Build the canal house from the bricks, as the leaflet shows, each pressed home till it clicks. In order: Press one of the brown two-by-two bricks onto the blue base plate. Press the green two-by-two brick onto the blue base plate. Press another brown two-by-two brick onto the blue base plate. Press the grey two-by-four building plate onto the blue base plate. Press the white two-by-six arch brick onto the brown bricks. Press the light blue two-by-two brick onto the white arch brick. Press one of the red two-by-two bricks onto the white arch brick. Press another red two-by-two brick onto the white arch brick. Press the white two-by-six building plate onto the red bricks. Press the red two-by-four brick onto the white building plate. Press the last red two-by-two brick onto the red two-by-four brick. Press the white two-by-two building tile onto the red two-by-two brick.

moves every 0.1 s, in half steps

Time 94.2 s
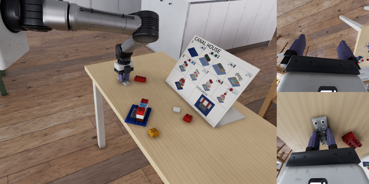C534 R490658515500600500582500557025e514563454 L328588563506600507600493500094e254559522

R504488494
R507470484500504500500
R514458461500510500500
R522458433498518500500
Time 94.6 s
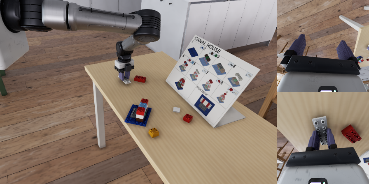C534 R492653511500600501584500554024e515560448 L328588563506600507600493500094e254559522

R529464414498524500500
R531472408500530500500
R531476406500532500500
R533476406500534500500e493464404
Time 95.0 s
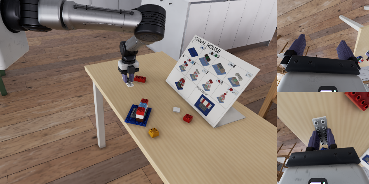C534 R498646492500600500593500536024e516551429 L328588563507600507600493500094e254559522

R533476406500534500500e487468403
R531476408500534500500e481468405
R531478408500536500500e475466411
R533478406500536500500
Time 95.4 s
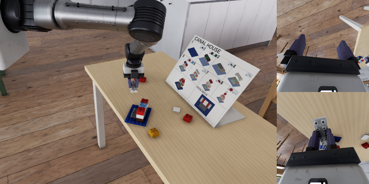C534 R504642475500600501599500514024e512544409 L328588563507600507600493500094e254559522

R533476406500534502500
R533476406500532502500e462462422
R529482412500530500500e460472426
R528486420500524500500
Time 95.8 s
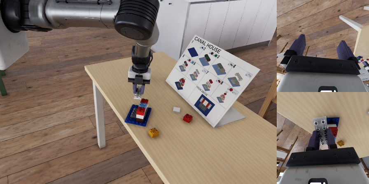C534 R511636452500600501599500486024e504536391 L328588563507600507600493500094e254559522

R524494431498520500500
R521504443498516500500
R512514463500510500500
R505520482
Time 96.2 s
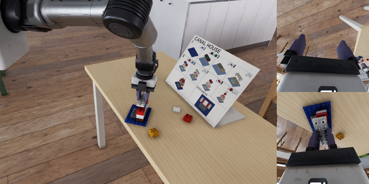C534 R515637440500600500597501475024e499533385 L328588563507600507600493500094e254559522

R502518494
hold
hold
R500500500
hold
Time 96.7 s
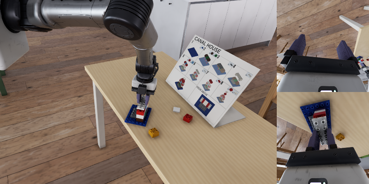C534 R515639439500600501597500475024e500534385 L328588563506600507600493500094e254559522

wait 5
R500502502
R500504502498500500500
R500506502e502508500
R500506500
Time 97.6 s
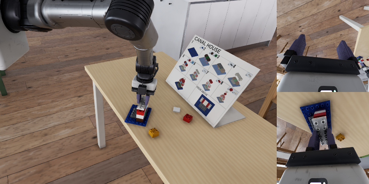C534 R515640440500600500597500475024e500535386 L328588563506600507600493500094e254559522

R500506498
R500506500
R500506502
R500508500
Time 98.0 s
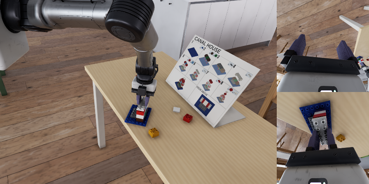C534 R515641440500600500597500475024e500535386 L328588563506600507600493500094e254559522

R500512498
R500518498
R498524498
R498530498
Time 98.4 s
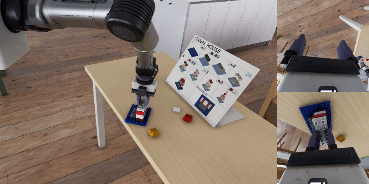C534 R515642440499600500597501475025e501535387 L328588563507600507600493500094e254559522

hold
R498522498
R498510498
R500500498
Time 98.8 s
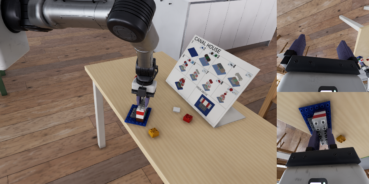C534 R515643440500600500597500475024e501536387 L328589563507600507600493500094e254559522

R500498500
hold
R502498500
hold
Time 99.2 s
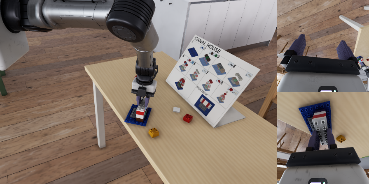C534 R516642440500600500597500475024e501536387 L328588563506600507600493500094e254559522

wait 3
R500498500500500500515
hold
R500500500
hold
hold
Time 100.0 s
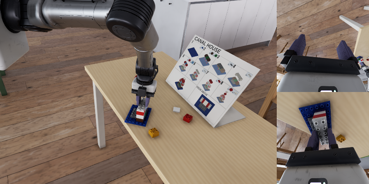C534 R516642440500600500597500475032e501535387 L328588563506600507600493500094e254559522

hold
hold
hold
R500492506502498500500
R499478520502492498500
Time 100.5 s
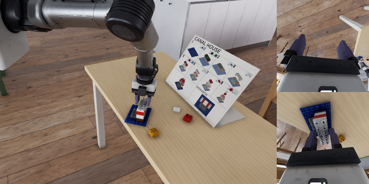C534 R516641441500600500597500476039e501535387 L328588563506600507600493500094e254559522

R498474538502484496500e502500502
R497482558504474494500
R496494570506466494500
R496502568506464492500
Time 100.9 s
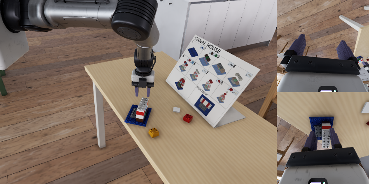C534 R515638451503600503600497492039e503536391 L328588563506600507600494500094e254559522

R495506564506464492500
R495508562505466490500e520522535
R497506562503466490500
R497506558503464490500
